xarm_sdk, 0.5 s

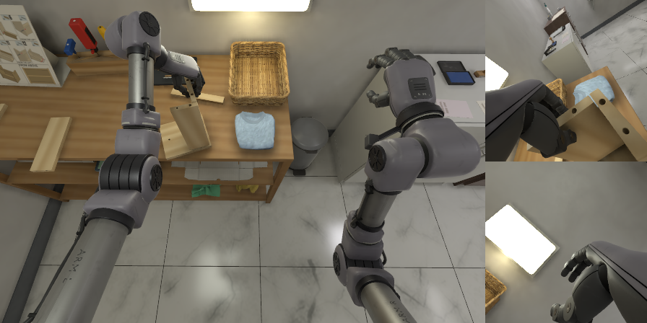R 581 -294 1170, 74 -4 -67, 67 9 73, 45, tips 15 17 124, 23 77 126, 5 77 125, -14 78 122, -34 78 110. L 687 157 1008, 0 0 -100, -30 95 0, 8, tips 15 -33 124, 21 -57 125, 5 -57 125, -12 -57 122, -30 -56 109. Base. Head 0 66. Camera 219 0 1528, 41 0 -91, 0 -100 0
right.set_servo_cartesian([581.0, -294.1, 1169.8, 132.5, 5.4, 92.0])
right.set_gripper_position(401)
right.move_thumb(15.0, 16.6, 124.0)
right.move_index(23.2, 77.1, 125.5)
right.move_middle(5.0, 76.6, 125.2)
right.move_ring(-13.5, 77.5, 121.8)
right.move_little(-34.5, 77.7, 109.6)
left.set_servo_cartesian([687.4, 157.4, 1008.2, -179.8, -0.1, -162.3])
left.set_gripper_position(75)
left.move_thumb(14.5, -33.3, 123.5)
left.move_index(21.3, -56.5, 125.1)
left.move_middle(5.0, -56.9, 125.1)
left.move_ring(-11.6, -56.6, 122.0)
left.move_little(-30.0, -56.3, 109.2)
base.move(0.0, 0.0, 0.0)
head.move(0.0, 65.9)

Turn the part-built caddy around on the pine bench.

right.set_servo_cartesian([581.4, -293.6, 1169.9, 132.4, 5.4, 92.0])
right.set_gripper_position(404)
right.move_thumb(14.9, 17.0, 124.1)
right.move_index(23.3, 76.4, 125.6)
right.move_middle(5.0, 76.3, 124.8)
right.move_ring(-13.9, 77.5, 121.8)
right.move_little(-34.4, 78.1, 109.7)
left.set_servo_cartesian([714.8, 184.6, 1008.2, -179.6, -0.1, -139.3])
left.set_gripper_position(0)
left.move_thumb(21.9, -77.0, 97.3)
left.move_index(19.3, -31.7, 112.8)
left.move_middle(5.0, -44.0, 118.7)
left.move_ring(-10.6, -50.0, 119.6)
left.move_little(-31.2, -55.0, 108.6)
base.move(0.1, 0.2, 0.0)
